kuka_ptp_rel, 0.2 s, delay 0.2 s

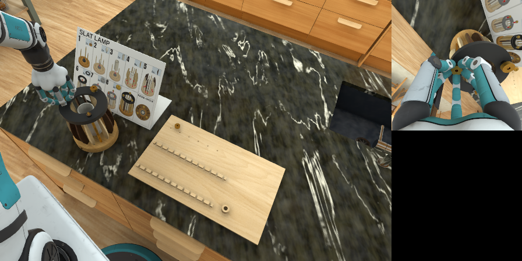R joints -57 38 93 0 49 129, 372 488 233, 0 -1 -100, 31 -95 1, 19, tips 0 -18 146, 17 -6 146, 10 14 146, -11 13 146, -17 -7 147. Torso joints 913. Base. Camera 205 -214 954, 45 32 -83, 66 -75 7

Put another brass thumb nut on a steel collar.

PTP_REL {A1 0.04, A2 0.21, A3 -0.22, A4 0.23, A5 0.22, A6 10.47}
GRIP(20.4)
SET_thumb({thumb_x 0.0, thumb_y -2.0, thumb_z 1.0})
SET_index({index_x 2.5, index_y -0.5, index_z 1.0})
SET_middle({middle_x 2.0, middle_y 1.5, middle_z 1.0})
SET_ring({ring_x -2.0, ring_y 1.7, ring_z 1.2})
SET_little({little_x -2.5, little_y -1.0, little_z 1.5})
